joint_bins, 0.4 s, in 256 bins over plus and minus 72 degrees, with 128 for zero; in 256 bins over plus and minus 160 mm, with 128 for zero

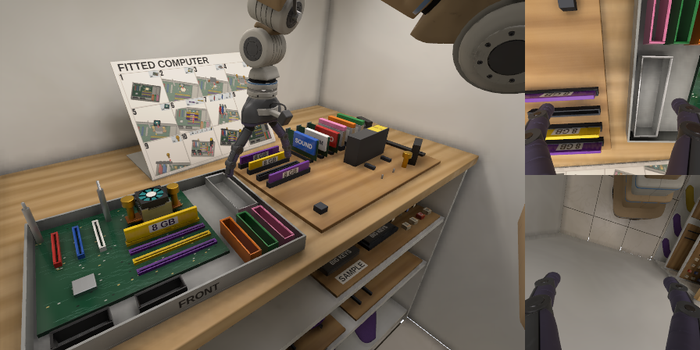R joints 152 4 -145 69 -85 71 35, 405 -243 379, 0 0 -100, 0 100 0, 126, tips 0 -74 146, 0 74 147. L joints 29 126 -70 107 -46 20 71, 104 642 86, 0 0 -100, -97 25 0, 126, tips 0 81 142, 0 -81 143. Torso joints 480. Base. Camera -356 288 378, 70 53 -49, 61 -79 2

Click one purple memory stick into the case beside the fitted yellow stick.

128 128 128 128 128 128 128 255 128 128 128 128 128 128 111 108 165 120 109 121 143 255 128 128 128 128 128 128 128 128 128 128
